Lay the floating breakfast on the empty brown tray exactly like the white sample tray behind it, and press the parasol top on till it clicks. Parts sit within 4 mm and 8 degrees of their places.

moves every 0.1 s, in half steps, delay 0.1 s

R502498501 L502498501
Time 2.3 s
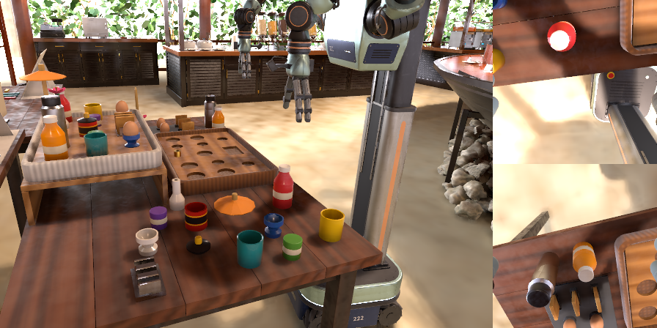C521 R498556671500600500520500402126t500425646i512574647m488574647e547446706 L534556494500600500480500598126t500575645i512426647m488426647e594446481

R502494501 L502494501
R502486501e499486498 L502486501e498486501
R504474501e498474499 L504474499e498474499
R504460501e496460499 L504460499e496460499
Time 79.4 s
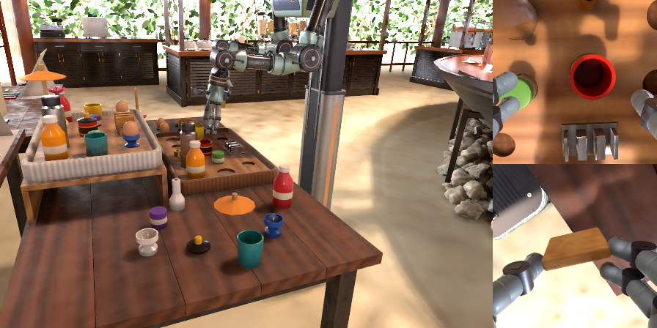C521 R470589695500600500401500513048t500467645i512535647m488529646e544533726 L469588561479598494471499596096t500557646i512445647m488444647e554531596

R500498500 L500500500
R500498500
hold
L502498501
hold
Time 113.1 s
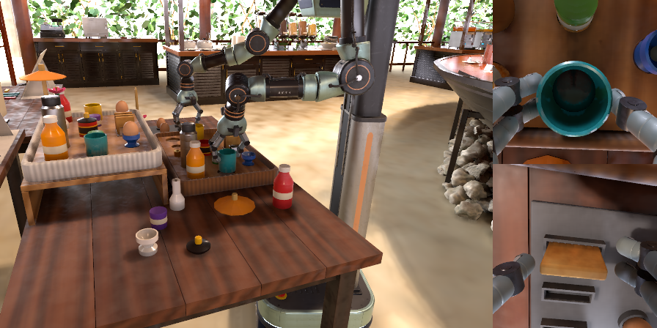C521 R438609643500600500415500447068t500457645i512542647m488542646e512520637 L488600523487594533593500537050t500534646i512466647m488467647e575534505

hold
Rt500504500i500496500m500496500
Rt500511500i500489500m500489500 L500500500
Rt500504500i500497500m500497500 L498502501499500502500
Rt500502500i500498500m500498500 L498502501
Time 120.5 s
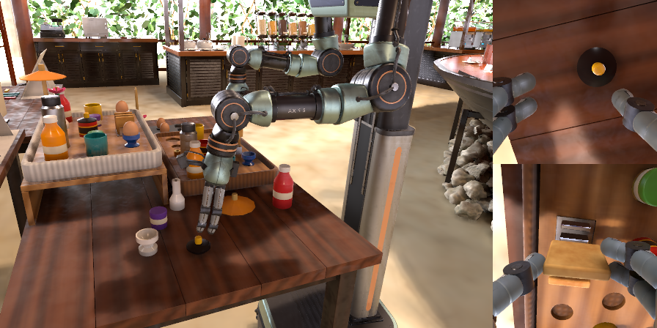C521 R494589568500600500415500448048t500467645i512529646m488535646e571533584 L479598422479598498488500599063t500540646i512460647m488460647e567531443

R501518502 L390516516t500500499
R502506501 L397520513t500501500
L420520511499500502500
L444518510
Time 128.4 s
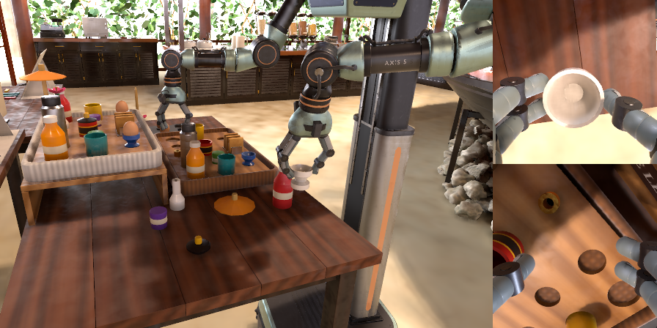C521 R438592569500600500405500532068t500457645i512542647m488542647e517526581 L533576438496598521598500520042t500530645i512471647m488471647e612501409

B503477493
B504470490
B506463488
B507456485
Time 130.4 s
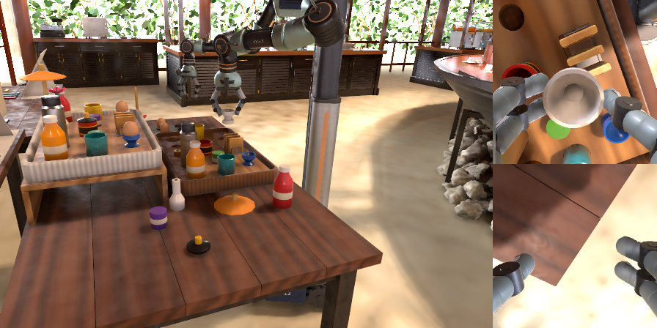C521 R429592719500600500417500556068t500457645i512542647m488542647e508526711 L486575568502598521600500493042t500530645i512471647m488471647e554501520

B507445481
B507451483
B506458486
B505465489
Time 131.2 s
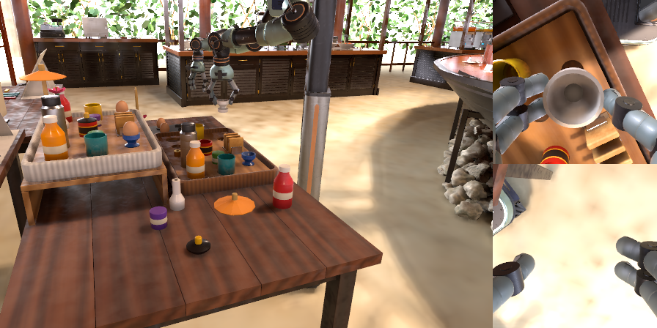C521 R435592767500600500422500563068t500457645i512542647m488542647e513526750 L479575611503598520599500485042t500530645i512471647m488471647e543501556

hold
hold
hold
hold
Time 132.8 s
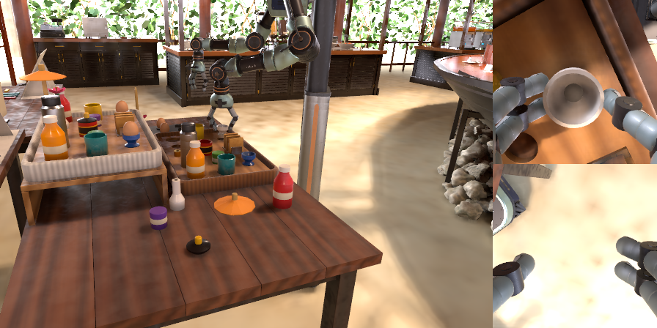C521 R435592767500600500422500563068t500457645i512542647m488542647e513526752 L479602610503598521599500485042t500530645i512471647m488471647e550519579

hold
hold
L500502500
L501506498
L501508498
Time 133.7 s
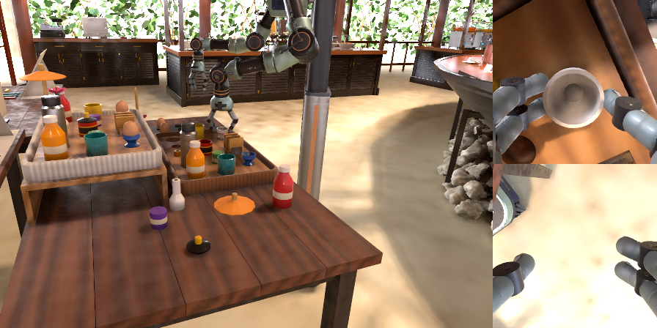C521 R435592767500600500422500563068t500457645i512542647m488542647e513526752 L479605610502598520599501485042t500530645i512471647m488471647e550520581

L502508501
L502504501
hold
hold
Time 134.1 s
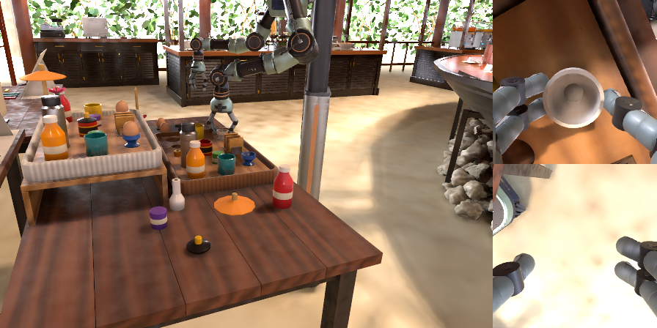C521 R435592767500600500422500563068t500457645i512542647m488542647e513526752 L479607610502598520599501485042t500530645i512471647m488471647e550521582

hold
Lt500496499i500503499m500503499
Lt500499500i500501500m500501500
Lt500502500i500498500m500498500
Lt500503500i500497500m500497500
Lt500504500i500496500m500496500
Lt500507500i500493500m500492500
Lt500507500i500493500
hold
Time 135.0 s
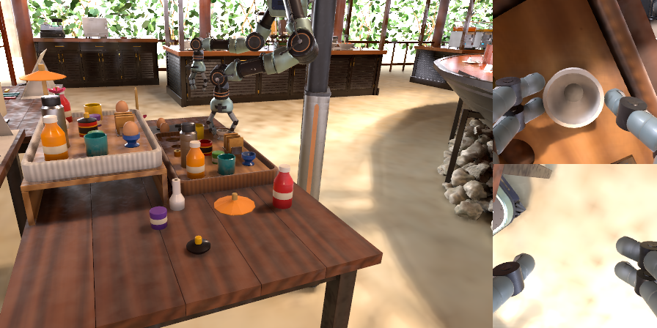C521 R435592767500600500422500563068t500457645i512542647m488542647e513526752 L479607610502598520599501485052t500535646i512466647m488466647e550521582

hold
hold
L502488501
L502470501
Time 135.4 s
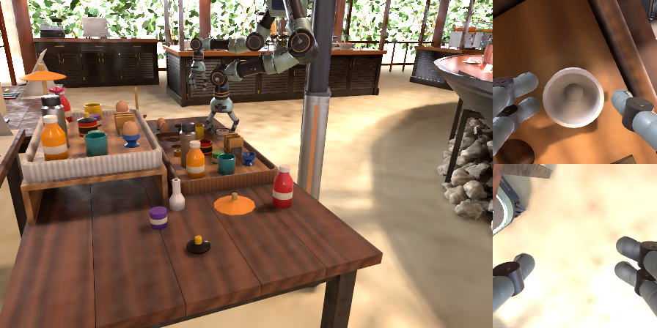C521 R435592767500600500422500563068t500457645i512542647m488542647e513526752 L479606610502598520599501485061t500540646i512461647m488462647e550521582

L495450503
L485434508498500499500
L464436519496500499500
L436448530494500500500
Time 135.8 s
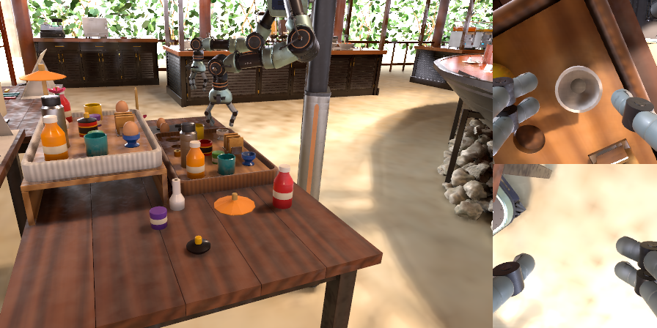C521 R435592767500600500422500563068t500457645i512542647m488542647e513526752 L477598611503598520599500485062t500540646i512461647m488462647e549519577

L417468540493500502500
L407484545491500502500
L404498547491500502500
L404504548491500502500
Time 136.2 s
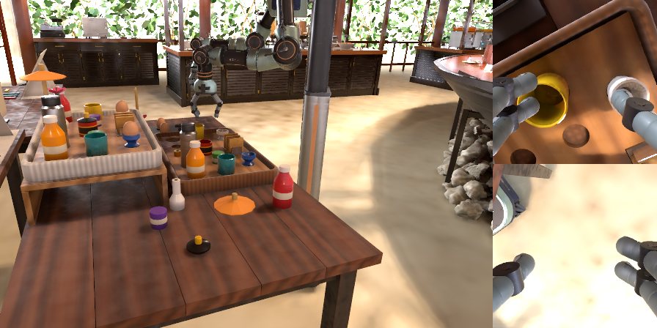C521 R435592767500600500422500563068t500457645i512542647m488542647e513526752 L459591619502599514599500486062t500540646i512461647m488462647e538528590

L404512547491500502500
L407516545491500502500
L405520545491500502500
L407522543491500502500
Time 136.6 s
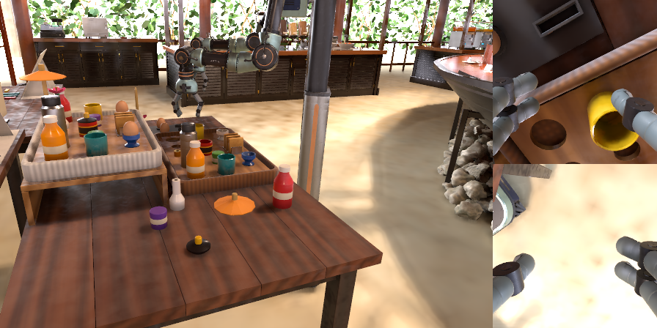C521 R435592767500600500422500563068t500457645i512542647m488542647e513526752 L439594628501600509599500485062t500540646i512461647m488462647e520533609

L407524543491500502500
L409524544491500504500
L421522539491500504500
L443518528493500502500
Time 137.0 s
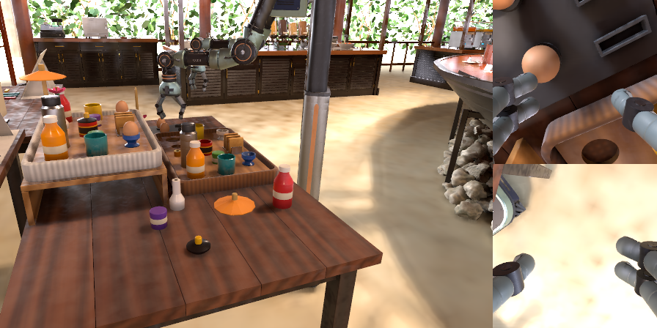C521 R435592767500600500422500563068t500457645i512542647m488542647e513526752 L420599637501600503599500485062t500540646i512461647m488462647e500529623

L464512517
hold
hold
hold
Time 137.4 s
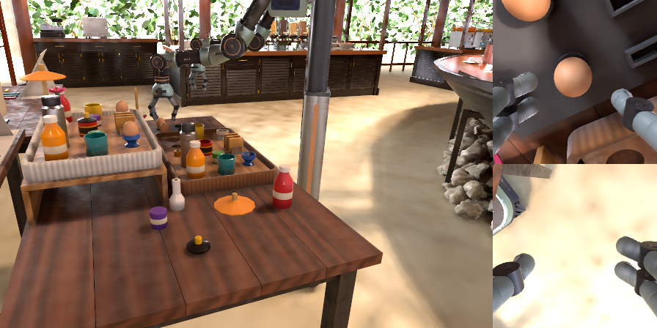C521 R435592767500600500422500563068t500457645i512542647m488542647e513526752 L413602640501600500599500485062t500540646i512461647m488462647e490524628

hold
hold
L501500498
L501500498
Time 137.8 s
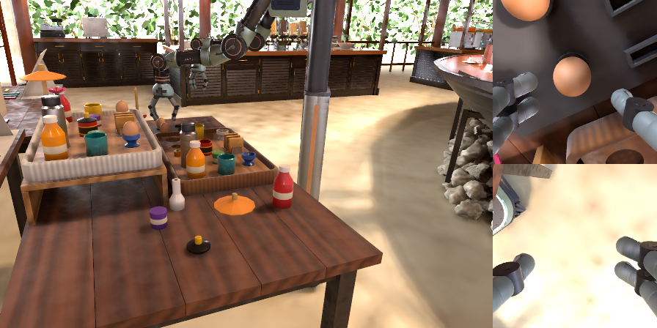C521 R435592767500600500422500563068t500457645i512542647m488542647e513526752 L413601640500600500599500485062t500540646i512461647m488462647e490525628

hold
hold
L502508501t500497500i500503500m500502500
L502522501t500496500m500503500
L502538501t500498500m500502500
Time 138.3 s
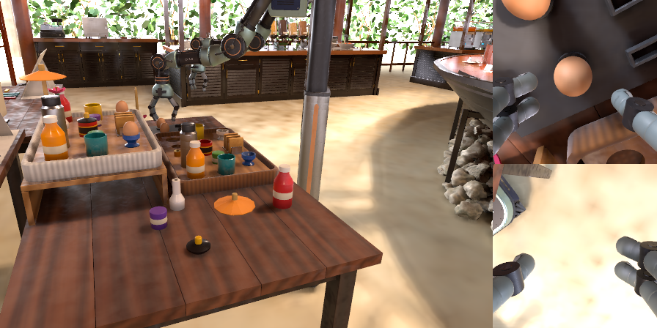C521 R435592767500600500422500563068t500457645i512542647m488542647e513526752 L413602640500600500599500485061t500540646i512461647m488462647e490524628

L500546500499500502500t500497500i500503500m500503500
L502540501t500500499i500501500m500501500
L504528501t500501500
L502512499t500501500
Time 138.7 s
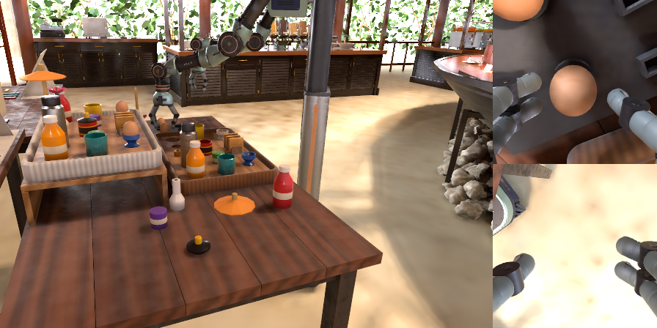C521 R435592767500600500422500563068t500457645i512542647m488542647e513526752 L413611640500600500599500485055t500536645i512464647m488464647e486522628

L502504499
L502498499
hold
hold
Lt500496500i500505500m500505500
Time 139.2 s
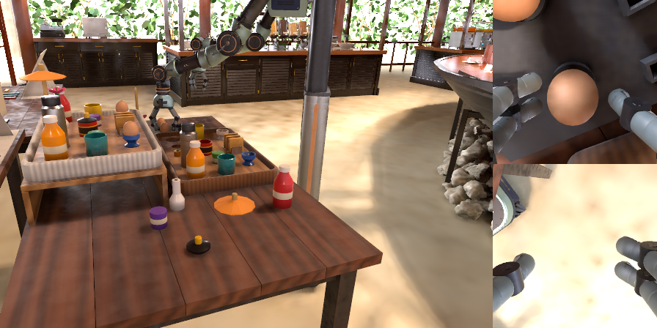C521 R435592767500600500422500563068t500457645i512542647m488542647e513526752 L413613640500600500599501485056t500537645i512464647m488464647e486522629

Lt500488500i500512500m500512500
Lt500488500i500512500m500512500
Lt500488500i500513500m500513500
Lt500498499i500502499m500502499
Lt500496498i500504498m500502498
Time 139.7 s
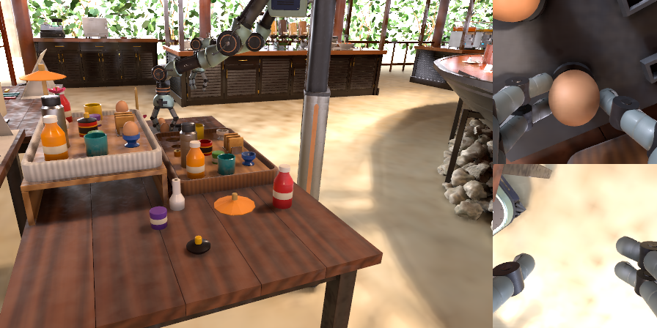C521 R435592767500600500422500563068t500457645i512542647m488542647e513526752 L413613640500600500599501485037t500528646i512474647m488474647e486522629

L502496499t500495498m500502498
L502478499t500493499i500505499m500504499
L505458497500502500500
L515444492500514500500
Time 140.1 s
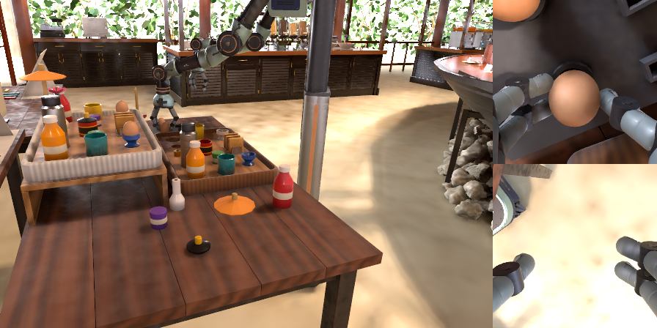C521 R435592767500600500422500563068t500457645i512542647m488542647e513526752 L413613640500600500599500485036t500527645i512474646m488475646e486522628

L527436485500526500500i500506499
L539442479500532500500
L541452478500536500500
L541462478500538500500
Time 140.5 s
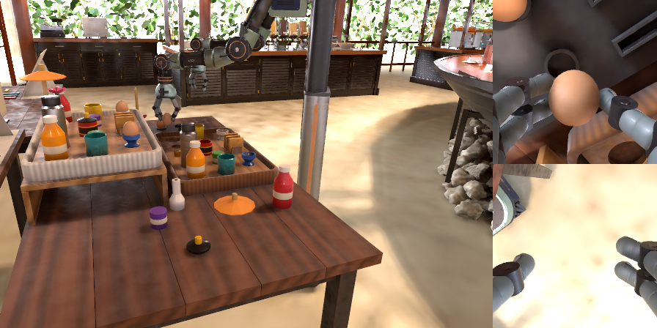C521 R435592767500600500422500563068t500457645i512542647m488542647e513526752 L418600638499600500596501471035t500527646i512474647m488475646e496528626

L539464478501538498500
L541468478501538498500
L541470478500536500500
L544472477498538499500
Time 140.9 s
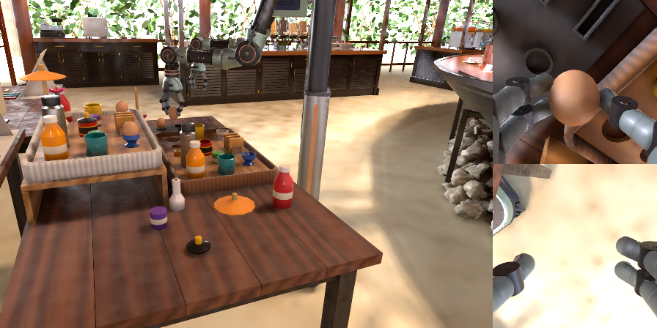C521 R435592767500600500422500563068t500457645i512542647m488542647e513526752 L425593633500600501585501447035t500527646i512474647m488475646e505531621

L541472478500538500500
L539476479500538500500
L539478478500536500500
L541480478501536498500
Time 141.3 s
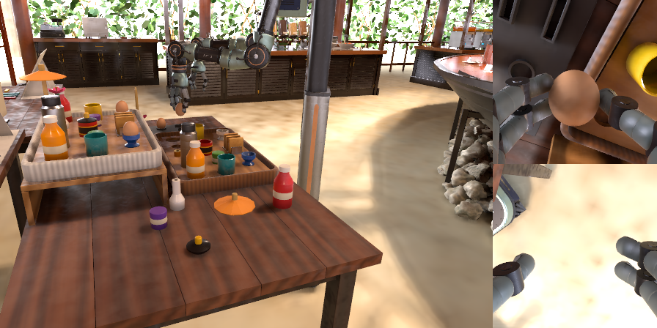C521 R435592767500600500422500563068t500457645i512542647m488542647e513526752 L434588629499600501567501426035t500527646i512474647m488475646e513533616

L541482478499538498500
L539488479500536500500
L534494482500532500500
L525506486500522500500
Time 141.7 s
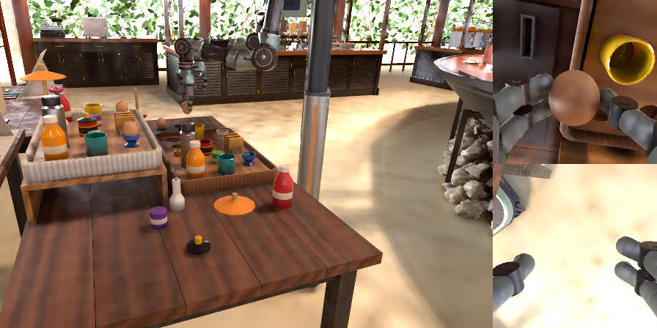C521 R435592767500600500422500563068t500457645i512542647m488542647e513526752 L442585624500600500546501411035t500527646i512474647m488475646e520534611

L515514492500512500500
L507512498
hold
hold
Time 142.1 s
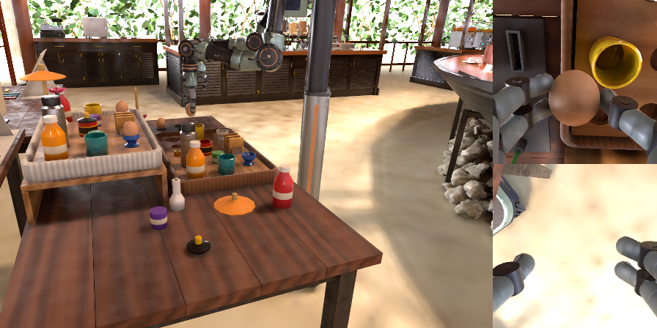C521 R435592767500600500422500563068t500457645i512542647m488542647e513526752 L445587622500600501536501407035t500527646i512474647m488475646e523534608

hold
L502498499 B500501501
B500503508
B500509520
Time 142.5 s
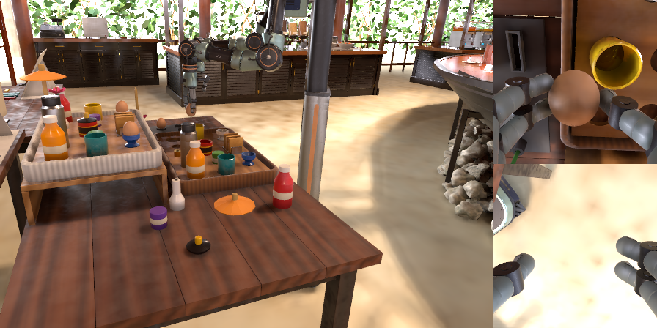C521 R435592767500600500422500563068t500457645i512542647m488542647e513526752 L445587622500600501536501407035t500527646i512474647m488475646e524534608

B501516536
B501522550
B500527561
B500531570
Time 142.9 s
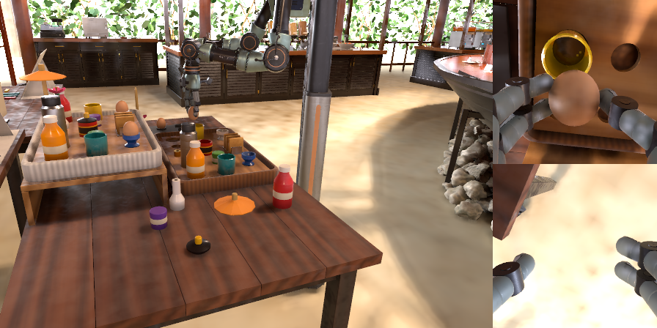C521 R427592751500600500417500556068t500457645i512542647m488542647e506526742 L449587608500600500545500410035t500527646i512474647m488475646e529534600

B500533576
B500533579
B499533578
B500531571
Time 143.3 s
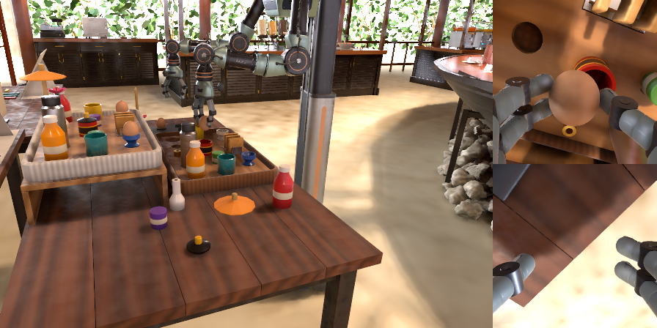C521 R412592709500600500407500537068t500457645i512542647m488542647e492526718 L465587574500600501562501422035t500527646i512474647m488475646e544534583

B500528563
B500523553
B500517540
B501510525
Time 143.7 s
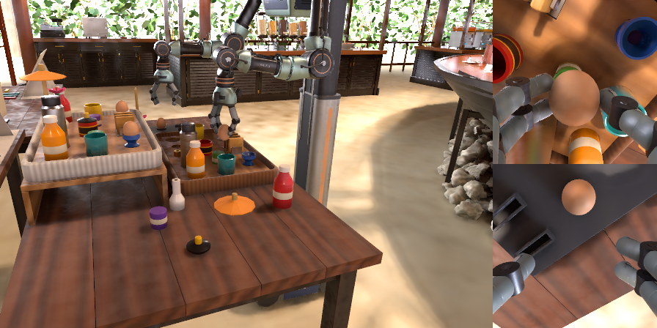C521 R408592668500600501402500518068t500457645i512542647m488542647e484526694 L486587545499600501576501435035t500527646i512474647m488475646e560534571

hold
hold
hold
hold
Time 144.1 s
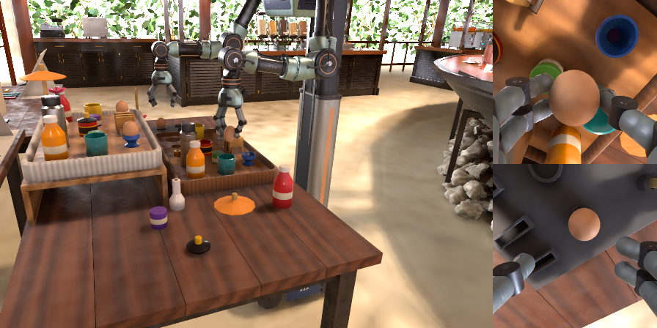C521 R408592662500600500401500515068t500457645i512542647m488542647e483526688 L489587542499600501578501438035t500527646i512474647m488475646e564534569

hold
hold
R497516495t500505500i500495500m500495500 L517496498
R489534493 L535494501
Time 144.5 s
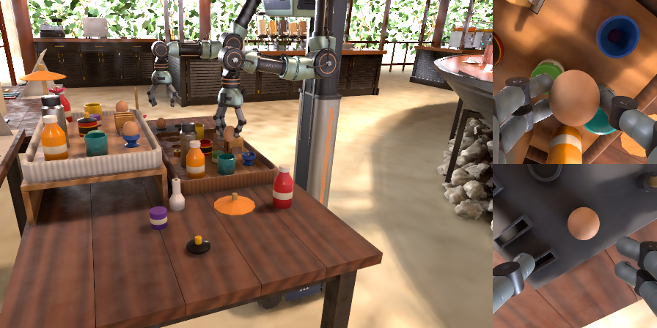C521 R408592662500600500401500515068t500457645i512542647m488542647e483526688 L489587542499600500578501438035t500527646i512474647m488475646e564534569

R488544492t500505500i500495500m500495500 L558500501
R489542493i500498500m500498500 L570508500
R495526495t500506500i500496500m500496500 L568522500
R499508498t500502500i500498500m500498500 L552534500
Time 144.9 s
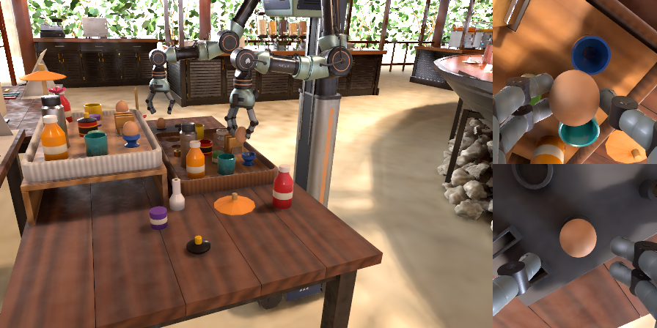C521 R405601661500600500401500515058t500462645i512537647m488537647e479524686 L500588542500600500578501438035t500527646i512474647m488475646e575532567

Rt500500501i500499500m500499500 L529540500
Rt500498500 L512536501
L503520503
L501506502
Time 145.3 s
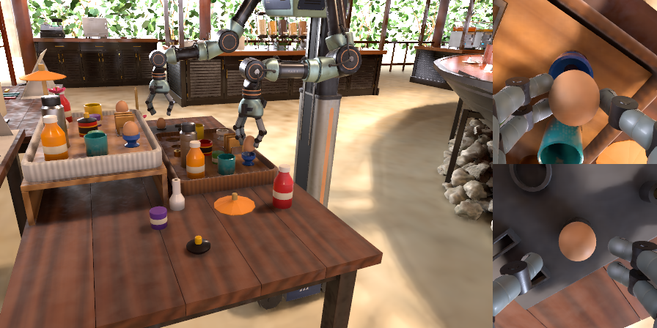C521 R405601660500600500401500515055t500463646i512536647m488535647e478523685 L505596542499600500578501438035t500527646i512474647m488475646e581531567

hold
R504496501500498500500
hold
hold
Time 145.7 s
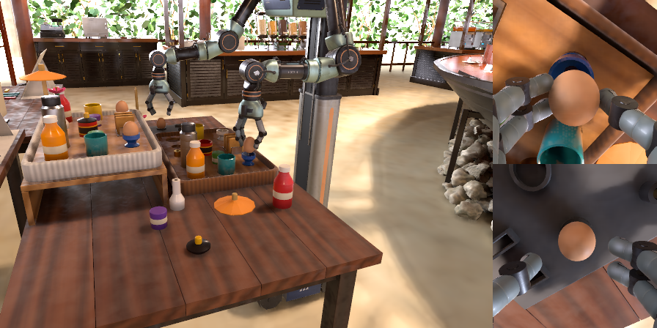C521 R405601660500600500401500515056t500463645i512536647m488536647e478523685 L506596542499600500578501438035t500527646i512474647m488475646e581531567

hold
hold
L499498502
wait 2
L501496502
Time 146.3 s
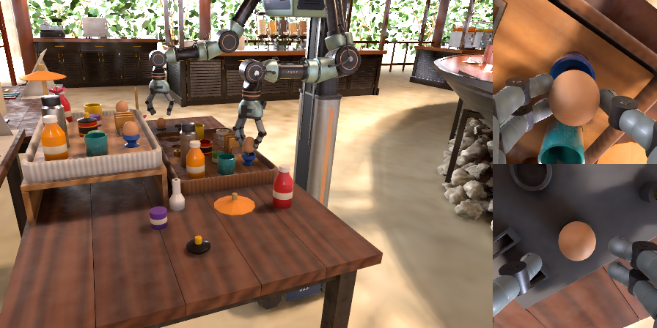C521 R405601660500600500401500514056t500463645i512536647m488536647e478523685 L505596542499600500578501438035t500527646i512474647m488475646e581531567

hold
hold
R499510502
R499524504
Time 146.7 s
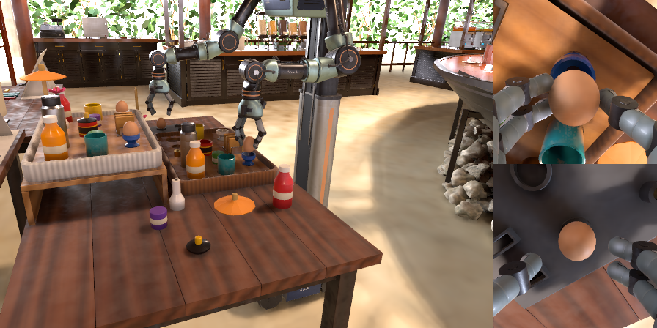C521 R405601660500600500401500514056t500463645i512536647m488536647e478523685 L505596542499600500578501438035t500527646i512474647m488475646e581531567

R499542504
R499550504498502501500
R501546502
R501530502
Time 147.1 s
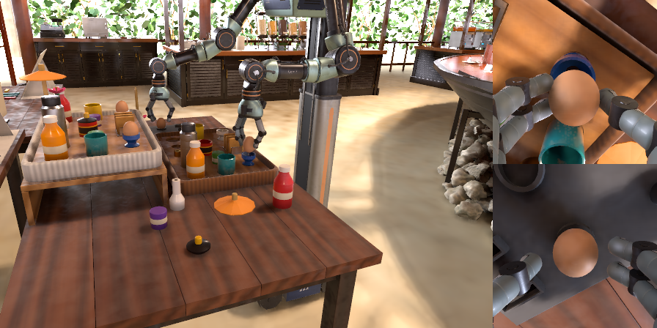C521 R404610661500600499401500515056t500463645i512536647m488536647e475521684 L505596542499600500578501438035t500527646i512474647m488475646e581531567

R502514501
R502502501
hold
hold
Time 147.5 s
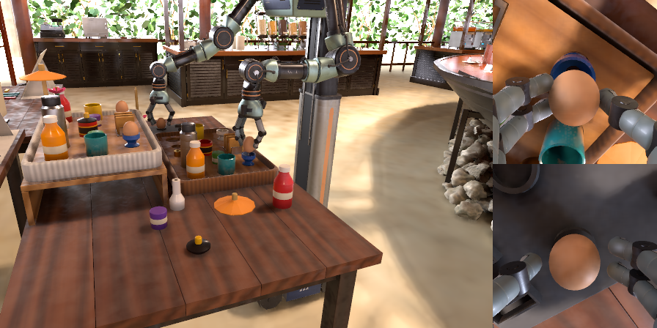C521 R404613661500600499401500515056t500463645i512536647m488536647e473519683 L505596542499600500578501438035t500527646i512474647m488475646e581531567

Rt500504500i500496500m500496500 L502500501
Rt500512500i500488500m500488500 L499502502
Ri500488500m500488500 L499506504
Rt500512500i500487500m500488500 L501508504
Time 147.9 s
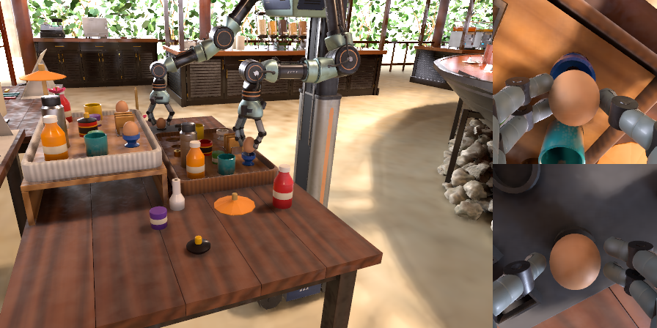C521 R404613661500600499401500515043t500470645i512530647m488529647e473520683 L505596542499600501578501438035t500527646i512474647m488475646e581531567

Rt500502499i500498499m500498499 L501508502
Rt500504499i500497499m500497499 L501508502
Rt500505498 L501508502
Rt500507499i500496499m500495499 L502510501
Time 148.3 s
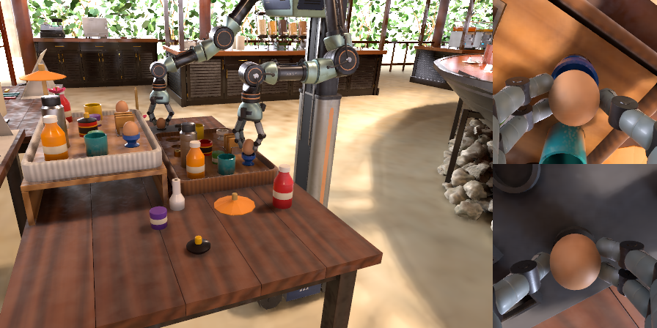C521 R404613661500600499401500515036t500473645i512525647m488526647e473520683 L505598543499600500578501438035t500527646i512474647m488475646e580531569

L502510501
Ri500495499 L502508501
L501508502
L501510502
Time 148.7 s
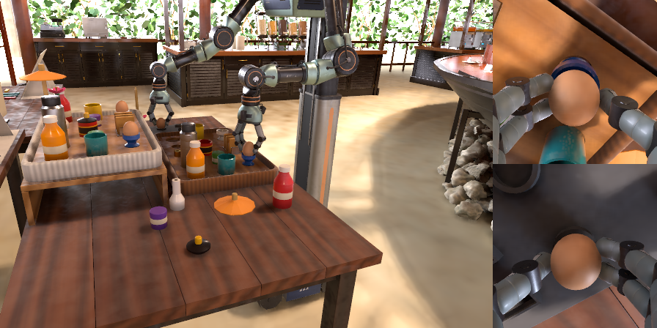C521 R404613661500600499401500515035t500474646i512525647m488526647e473520683 L505601543499600500578501438035t500527646i512474647m488475646e580532569

L502508501
L502504501
hold
hold
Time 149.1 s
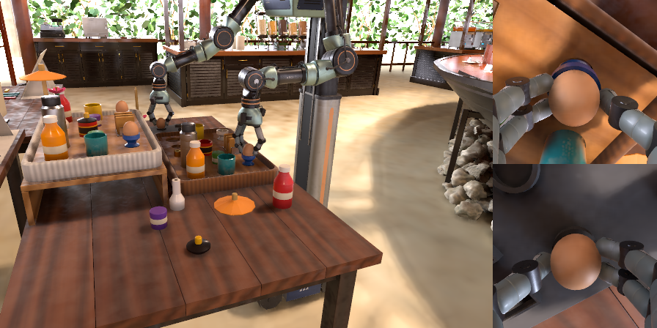C521 R404613661500600499401500515035t500474646i512525647m488526647e473520683 L505602543499600500578501438035t500527646i512474647m488475646e579532570

R502476501 Lt500497499i500503499m500501500
R506454502 Lt500499500i500501500m500501500
R522438502 Lt500502500i500498500m500498500
R543432501 Lt500503500i500497500m500497500
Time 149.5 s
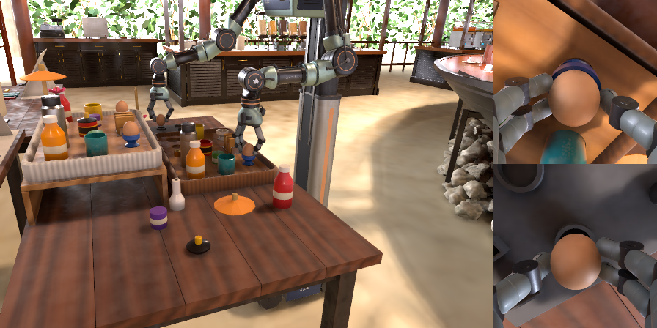C521 R404609661499600499401500515035t500474646i512525647m488526647e476522684 L505602543500600500578501438036t500527646i512474647m488475647e579532570

R562432500 Lt500504500i500496500m500496500
R581434501 Lt500507500i500492500m500492500
R595444501 L500488500t500508500i500492500m500492500
R599458500501498498500 L500468500t500506500m500493500
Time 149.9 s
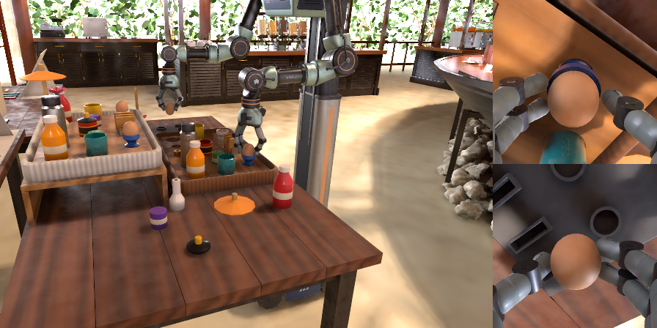C521 R418594661499600499401499515035t500474646i512525647m488526647e491530689 L505602543500600500578501438047t500533646i512468647m488469647e580532570

R581480499 L502444501500502500500
R554504500 L502422501500510500500
R523516500 L502424501500518500500
R508512500 L500448500500528500500
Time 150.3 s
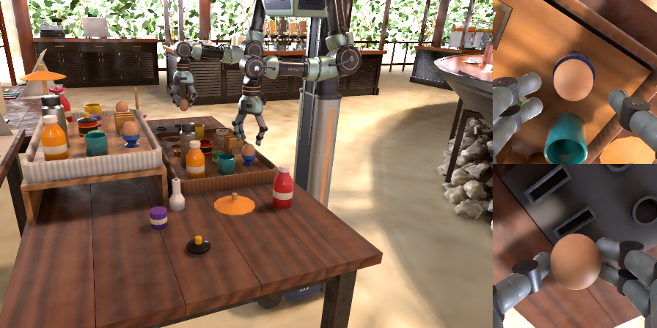C521 R432592661499600499401500514035t500474646i512525647m488526647e506534691 L505590543499600500575501434056t500537646i512464647m488464647e581531567

R502504501 L499478502501530498500
L499492502501524498500
L501498502500522500500
L502502501498526499500
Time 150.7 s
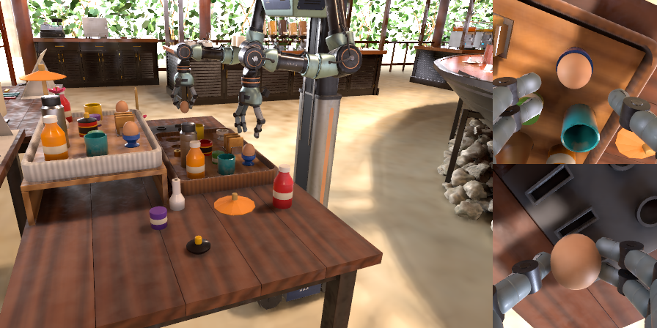C521 R432593661500600499401500514035t500474646i512525647m488526647e507534690 L505586543500600501563500423056t500537646i512464647m488464647e581530565

L502506501498528499500
L502506501500526500500
L502504501500518500500
hold
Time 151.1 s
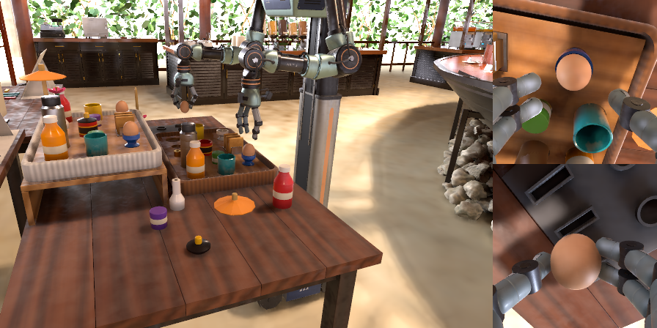C521 R433593661500600499401500514035t500474646i512525647m488526647e507534690 L505587543500600500548500412056t500537646i512464647m488464647e581530565

L501500502500502500500
hold
hold
B499501498
L502498501 B498507492
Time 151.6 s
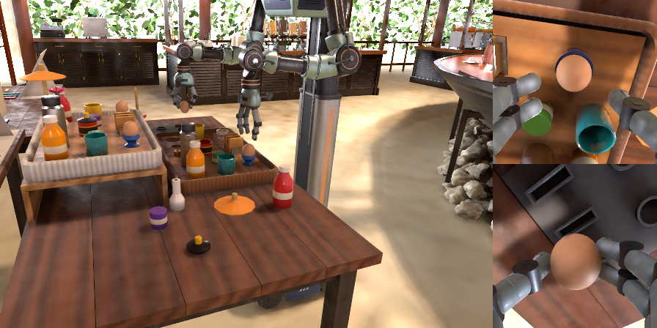C521 R432593661500600499401500514035t500474646i512525647m488526647e507534690 L505587543500600500545500411056t500537646i512464647m488464647e581531566

B495515482
B492525472
B488534461
B486543451
